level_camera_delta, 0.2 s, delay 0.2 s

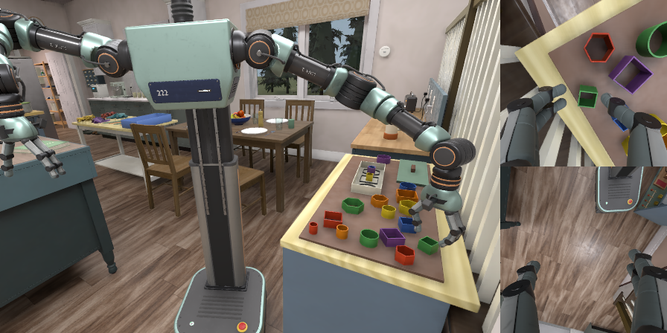R -597 226 620, 0 100 0, 99 0 -10, 126, tips 0 -75 146, 12 74 147, -12 74 147. L 481 450 577, 0 100 0, -49 0 87, 51, tips 0 35 146, 12 -33 147, -12 -33 146. Base. Camera 534, -2 36 93, 100 5 0

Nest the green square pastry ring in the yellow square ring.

R501499502500500500500i500500500m500500500 L502501501500500500501t500500500i500500500m500500501 B499500501
